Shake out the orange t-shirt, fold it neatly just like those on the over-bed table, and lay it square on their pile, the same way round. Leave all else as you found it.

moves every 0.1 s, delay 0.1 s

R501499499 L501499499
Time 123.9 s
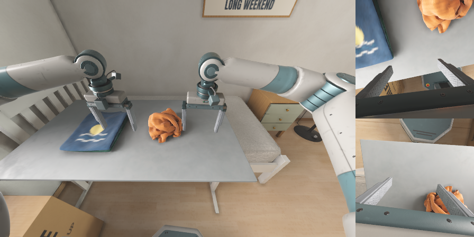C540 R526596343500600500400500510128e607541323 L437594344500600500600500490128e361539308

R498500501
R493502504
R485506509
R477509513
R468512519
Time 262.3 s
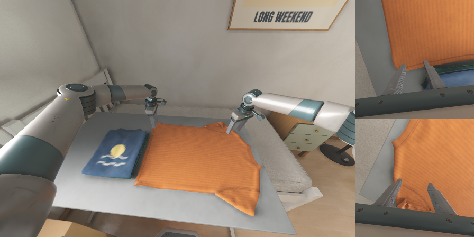C540 R592643387498599510405501470071e631558307 L460649408500600500490500400050e411556341

R493498527503526501500
R493498525502523501500
R494498521502520501500 L499500499
R495498517502516500500
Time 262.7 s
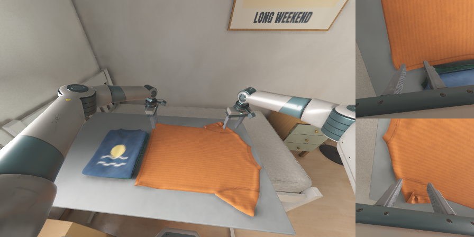C540 R590644396500599513400500496071e625559312 L460650407500600500490500401050e411557341

R496499512502512500500
R498499507
R499499503501504500500
hold
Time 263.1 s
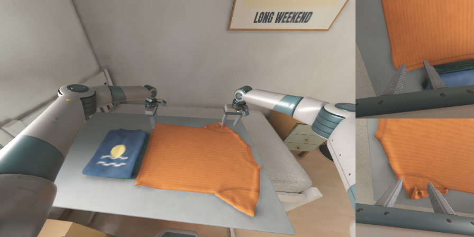C540 R589644400501599514400500509071e622559314 L460651407500600500490500401050e412557341

hold
R500499499500500500500
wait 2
B501500500
B507500500
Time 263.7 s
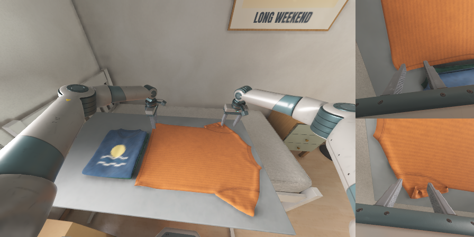C540 R589644400501599514401500510071e622559314 L460651407500600500490500401050e411557341

B518500500
B529500500
B534500500
B531500500
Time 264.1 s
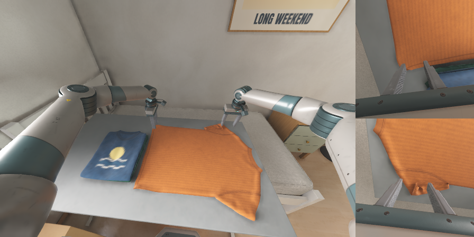C540 R589644401501599514401500510071e622560317 L460651408500600500490500400050e412558344

B521500500
hold
hold
hold
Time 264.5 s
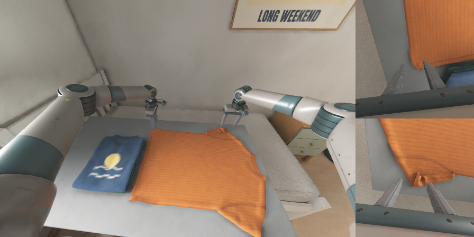C541 R589644399501599514401500510071e623559312 L460651406500600500490500401050e411556339

hold
R499503502
hold
hold
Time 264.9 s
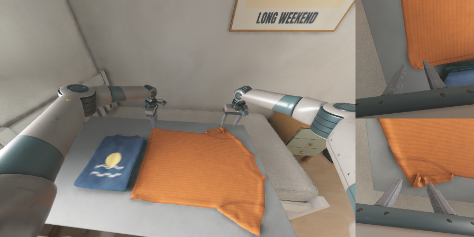C540 R589644400501599514401500510071e622559314 L460651408500600500490500400050e412557341

hold
hold
hold
hold
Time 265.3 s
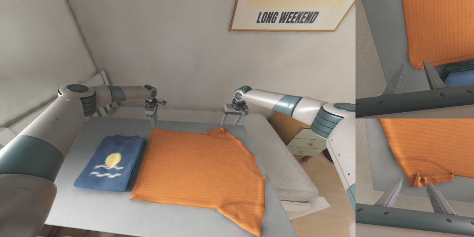C540 R589644400501599514401500510071e622559314 L460650408500600500490500401050e411557341

R498504499500500500496 L500503499
R496509499499500500490 L500508499499500500496
R493518500 L499515499
R490525501498500500494 L499522500498500500493
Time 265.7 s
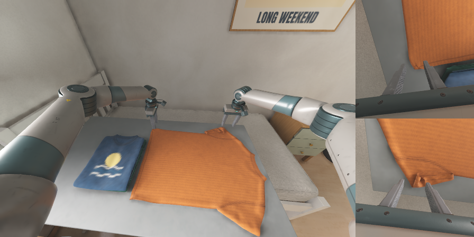C540 R588647401501599513401500510061e621561315 L460653408500600499490499401046e412559342

R488530501498500500500 L499525500
R488532501498500500497 L499527500498500501500
R490527501 L499523500
R492522500499500500500 L500518500
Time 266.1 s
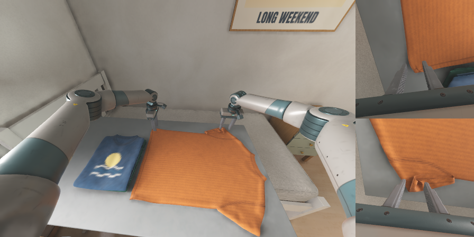C540 R585655401501599511401500510052e616567317 L460660408500600497490497401043e416565342

R494513500 L500511499
R497506499 L500505499500501500500
hold
hold
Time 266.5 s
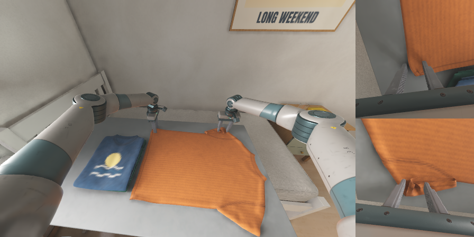C540 R584660401501599510401500510052e614569318 L460664408499600497490497401043e417567342

hold
hold
R500502500 L499500499
R500506500500500500497 L499501498
R500509501 L499503498
